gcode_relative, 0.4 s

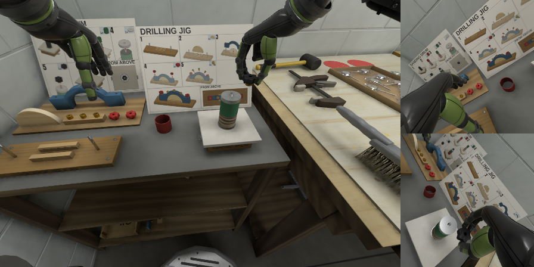R 487 -70 156, 0 0 -100, 73 69 0, 27, tips 15 25 124, 24 68 126, 6 66 125, -10 42 56, -22 42 51. L 397 273 165, 0 1 -100, -96 -29 0, 96, tips 15 12 123, 21 -106 124, 4 -106 125, -13 -107 122, -28 -104 102. Base. Head 7 45. Camera 102 12 321, 71 8 -70, 12 -99 0

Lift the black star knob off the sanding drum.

T1 G91 G1 X17.8 Y-79.1 Z4.5 A-0.3 B0.0 C-9.3 S12.0
T2 G91 G1 X22.5 Y-79.3 Z-6.6 A-0.2 B-0.4 C0.5 S96.0
